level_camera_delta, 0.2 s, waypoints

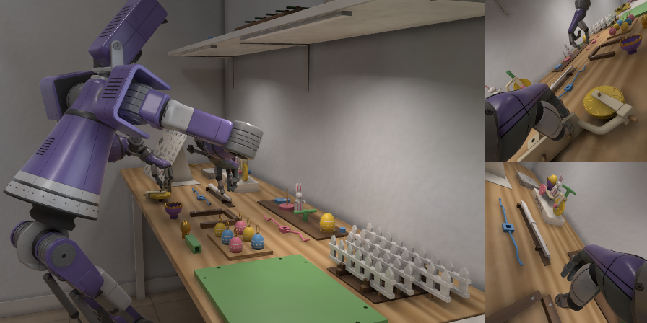R -60 384 1635, 6 100 -3, 57 -1 82, 33, tips 15 23 124, 23 71 126, 6 71 125, -10 40 67. L -336 428 1903, 14 99 -9, -96 16 21, 2, tips 16 -39 124, 21 -58 127, 4 -54 125, -12 -52 121. Base. Camera 476, 0 17 99, 100 0 0

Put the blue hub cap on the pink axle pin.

R550501467499497499501t500499500i500499500m500500500r500500500 L500501500500500500498t499475488i499514495m501507496r500503499 B500500500
